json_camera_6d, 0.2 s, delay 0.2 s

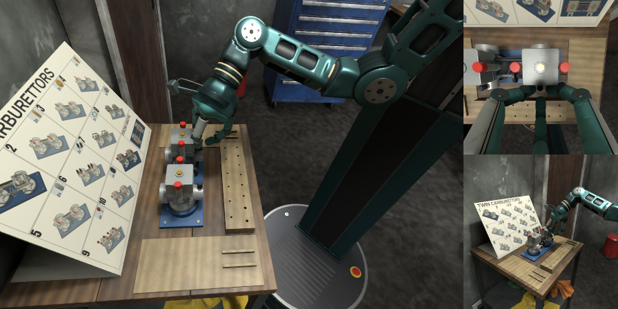R -69 -37 602, -33 67 66, 40 -54 74, 17, tips 0 -18 152, 16 9 152, -12 7 151. Base. Camera 520, 8 -69 -72
{"arm": {"position": [-0.069, -0.037, 0.602], "rotation": [-0.856, -0.508, 0.095, 0.401, -0.537, 0.742], "gripper": 0.017, "thumb": [0.000, -0.018, 0.152], "index": [0.016, 0.009, 0.152], "middle": [-0.012, 0.007, 0.151]}, "base": [0.000, 0.000, 0.000]}

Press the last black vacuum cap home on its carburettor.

{"arm": {"position": [-0.070, -0.037, 0.601], "rotation": [-0.857, -0.507, 0.091, 0.397, -0.540, 0.742], "gripper": 0.003, "thumb": [0.000, -0.009, 0.152], "index": [0.009, 0.005, 0.153], "middle": [-0.007, 0.004, 0.152]}, "base": [0.000, 0.000, 0.000]}
